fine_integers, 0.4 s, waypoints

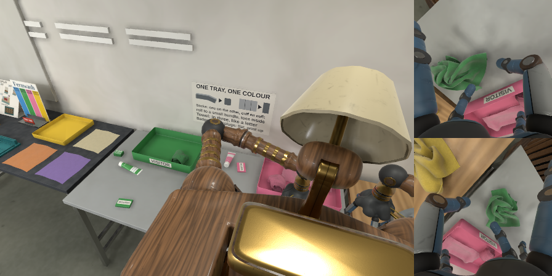R 457 -309 1015, -1 0 -100, 0 100 0, 68, tips 0 -50 179, 146 0 158, 0 38 179, -146 0 158. L 453 -37 963, 0 0 -100, -24 97 0, 72, tips 0 52 179, 143 0 160, 0 -39 179, -146 0 158. Base. Camera -325 87 1908, 75 28 -60, 35 -94 -1
45666,-30887,101522,-19,-31359,-27,6797,0,-4997,17928,14601,-12,15762,11,3759,17916,-14567,-12,15769,45342,-3678,96338,-3726,31187,22,7176,0,5224,17912,14318,6,16016,-1,-3913,17931,-14567,-17,15778,0,0,0

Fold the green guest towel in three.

45847,-30801,101429,-19,-31365,-21,4668,0,-3553,17832,14601,-13,15780,11,2860,17766,-14532,-13,15771,45529,-3943,95097,-4625,31027,-17,4590,0,3653,17867,14558,6,15792,-1,-3021,17835,-14630,-18,15754,0,8,0
